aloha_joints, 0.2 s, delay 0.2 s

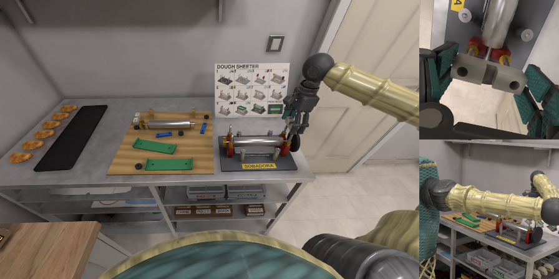R joints 116 90 74 121 -85 -99 -41, 527 -527 1044, 0 0 -100, 95 -30 0, 83. Torso joints 648. Base. Head -19 45. Camera 127 -27 1498, 66 -23 -71, -32 -95 0
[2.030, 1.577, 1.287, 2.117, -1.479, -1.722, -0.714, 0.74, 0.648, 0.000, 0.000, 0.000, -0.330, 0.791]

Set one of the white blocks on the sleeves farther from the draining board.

[2.022, 1.582, 1.275, 2.121, -1.490, -1.706, -0.715, 0.66, 0.648, 0.000, 0.000, 0.000, -0.330, 0.791]
